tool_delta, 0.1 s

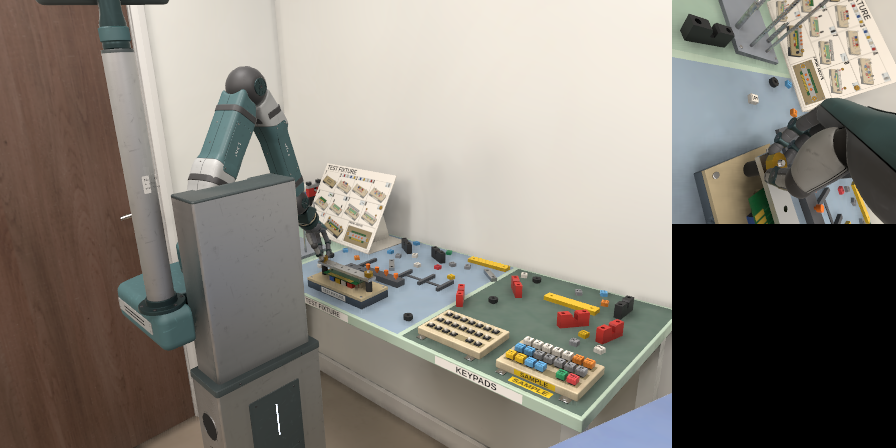R -75 565 1496, 20 98 -6, 30 0 95, 14, tips 14 30 124, 25 58 125, 4 61 125. Base. Camera 1518, -2 30 96, 100 6 0

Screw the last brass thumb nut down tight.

R499501499503512517486t507540480i495482492m501482490 B500500500
